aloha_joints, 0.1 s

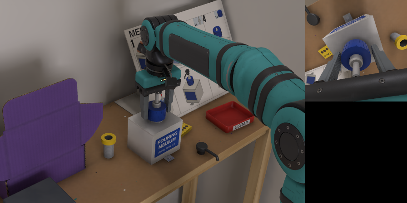R joints 28 5 98 0 77 -8, 627 -305 928, 0 0 -100, 35 94 0, 62. Camera 20 561 1639, 49 -68 -54, -79 -61 5
[0.496, 0.083, 1.705, 0.003, 1.348, -0.140, 0.56]

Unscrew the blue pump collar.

[0.497, 0.084, 1.704, 0.002, 1.349, 0.462, 0.56]
